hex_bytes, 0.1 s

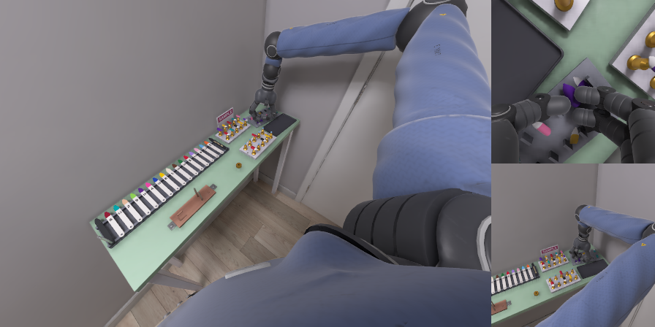R 83 551 786, -12 99 0, -99 -12 11, 3, tips 0 -15 158, 15 11 160, -15 10 159. Base. Camera 571, 0 77 64, 100 0 0

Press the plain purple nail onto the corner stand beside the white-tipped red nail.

800800800800800800FF4800800800800800800800800800800800800
